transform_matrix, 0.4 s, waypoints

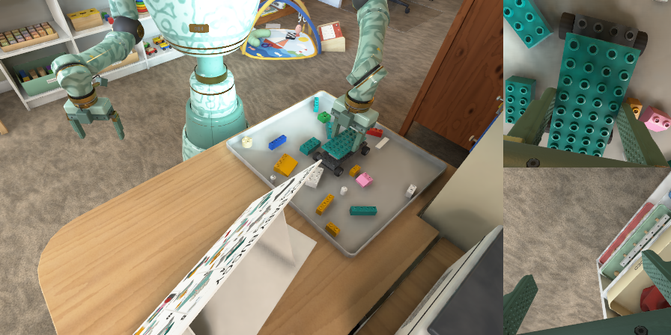R 372 -295 820, 0 0 -100, 0 100 0, 110. L 412 433 852, 0 0 -100, 74 67 -1, 63. Base. Camera 1057 169 1440, -67 0 -74, -2 100 1
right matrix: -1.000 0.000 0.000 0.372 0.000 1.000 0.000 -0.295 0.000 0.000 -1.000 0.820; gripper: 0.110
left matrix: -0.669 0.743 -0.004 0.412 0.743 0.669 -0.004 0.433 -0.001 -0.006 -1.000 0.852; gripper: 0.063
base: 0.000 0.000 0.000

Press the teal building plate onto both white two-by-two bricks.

right matrix: -1.000 0.000 0.000 0.372 0.000 1.000 0.001 -0.294 0.000 0.001 -1.000 0.819
left matrix: -0.670 0.742 -0.005 0.413 0.742 0.670 -0.003 0.435 0.001 -0.006 -1.000 0.845; gripper: 0.051
